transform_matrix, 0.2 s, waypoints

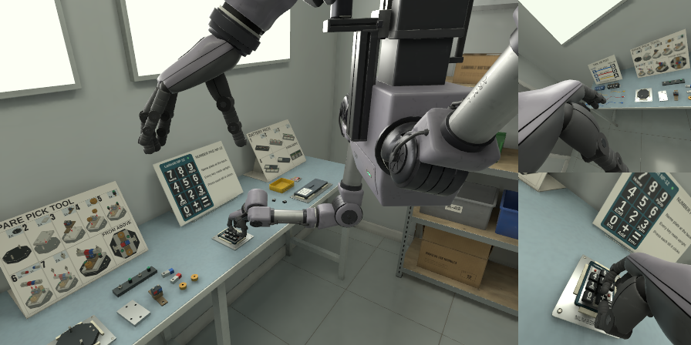R 454 -339 28, 2 -2 -100, 69 -72 3, 4, tips 15 32 109, 22 57 110, 5 45 63, -12 43 55, -28 40 51. L 411 317 631, 0 0 -100, -100 0 0, 96, tips 15 12 123, 26 -105 124, 5 -106 125, -16 -106 122, -40 -102 103. Base. Camera 306 742 759, 5 -92 -39, -100 -4 -3
right matrix: 0.724 0.689 0.023 0.454 0.690 -0.724 -0.019 -0.339 0.003 0.030 -1.000 0.028; gripper: 0.004; thumb: 0.015 0.032 0.109; index: 0.022 0.057 0.110; middle: 0.005 0.045 0.063; ring: -0.012 0.043 0.055; little: -0.028 0.040 0.051
left matrix: 0.000 -1.000 0.000 0.411 -1.000 0.000 0.000 0.317 0.000 0.000 -1.000 0.631; gripper: 0.096; thumb: 0.015 0.012 0.123; index: 0.026 -0.105 0.124; middle: 0.005 -0.106 0.125; ring: -0.016 -0.106 0.122; little: -0.040 -0.102 0.103
base: 0.000 0.000 0.000

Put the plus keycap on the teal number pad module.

right matrix: 0.730 0.683 0.024 0.454 0.683 -0.730 -0.019 -0.339 0.005 0.030 -1.000 0.024; gripper: 0.001; thumb: 0.016 0.039 0.105; index: 0.022 0.049 0.105; middle: 0.005 0.045 0.062; ring: -0.012 0.042 0.056
base: 0.000 -0.001 0.000
